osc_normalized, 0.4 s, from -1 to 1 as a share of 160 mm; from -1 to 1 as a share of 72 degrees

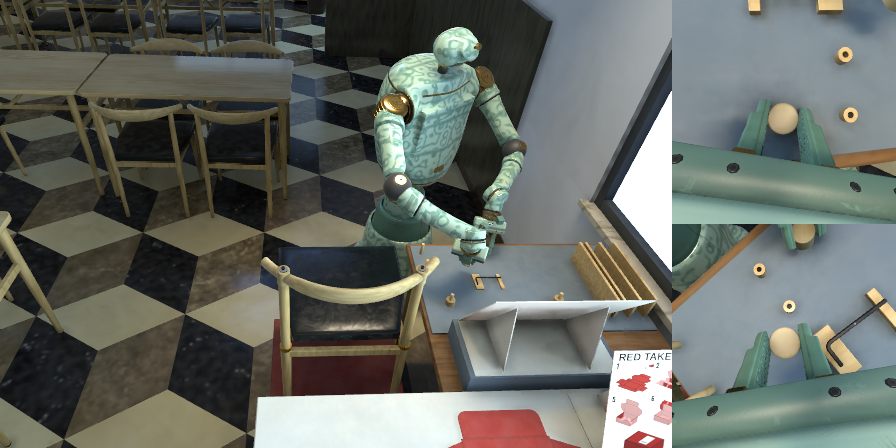R 516 -217 824, -23 44 -87, 88 48 1, 30. L 494 -79 778, 32 -39 -86, -77 -64 -1, 30. Base. Camera 1146 -1358 1976, -59 49 -65, 61 79 5

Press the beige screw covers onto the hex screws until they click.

[-0.034, 0.017, 0.037, 0.012, -0.074, 0.170, 0.64, -0.003, 0.002, 0.106, 0.000, 0.000, 0.000, 0.64, 0.000, 0.000, 0.000]
